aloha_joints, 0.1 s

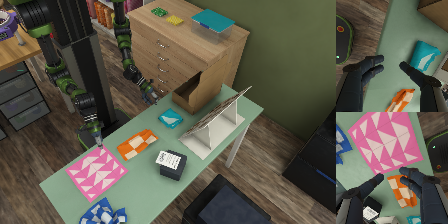R joints 4 -9 118 -13 -61 -163, 498 -287 159, 17 -5 -98, -92 34 -17, 32, tips 0 -25 146, 12 24 147, -12 24 147. L joints -30 -26 109 -58 -47 -107, 399 154 53, 36 10 -93, 89 24 37, 32, tips 0 25 145, 12 -24 147, -12 -24 147. Torso joints 723. Base. Camera 1192 -522 1204, -45 46 -77, 70 72 2
[-0.520, -0.463, 1.909, -1.011, -0.825, -1.873, 0.25, 0.000, 0.025, 0.145, 0.012, -0.024, 0.147, -0.012, -0.024, 0.147, 0.076, -0.150, 2.064, -0.235, -1.070, -2.845, 0.25, 0.000, -0.025, 0.146, 0.012, 0.024, 0.147, -0.012, 0.024, 0.147, 0.723, 0.000, 0.000, 0.000]

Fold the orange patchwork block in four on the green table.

[-0.518, -0.464, 1.910, -1.010, -0.822, -1.873, 0.25, 0.000, 0.025, 0.145, 0.012, -0.023, 0.147, -0.012, -0.024, 0.146, 0.075, -0.150, 2.064, -0.238, -1.070, -2.844, 0.25, 0.000, -0.025, 0.146, 0.012, 0.023, 0.147, -0.012, 0.023, 0.147, 0.723, -0.001, 0.001, 0.001]
